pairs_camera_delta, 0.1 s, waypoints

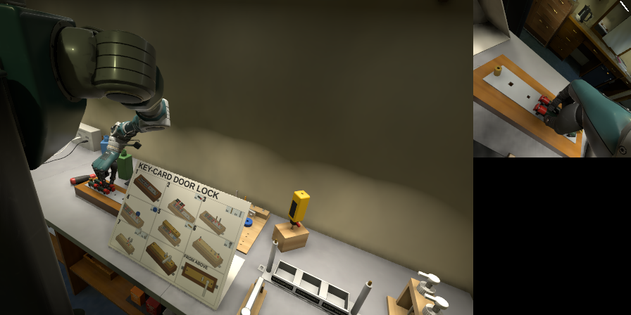R -538 108 957, -12 90 42, -40 34 -85, 2, tips 15 35 125, 16 59 126, 7 45 62, -10 43 56, -22 42 51. Base. Camera 637, 11 -90 -42

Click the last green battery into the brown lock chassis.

position x=+0 y=+2 z=+1 rotation rx=+0.1 ry=+0.2 rz=+0.0 grip=-2 thumb thumb_x=+1 thumb_y=+10 thumb_z=-3 index index_x=+2 index_y=-12 index_z=-4 middle middle_x=+0 middle_y=+0 middle_z=+0 ring ring_x=+0 ring_y=-1 ring_z=+0 little little_x=+1 little_y=-1 little_z=+1 | base forward=-1 left=-1 turn_left=+0.0
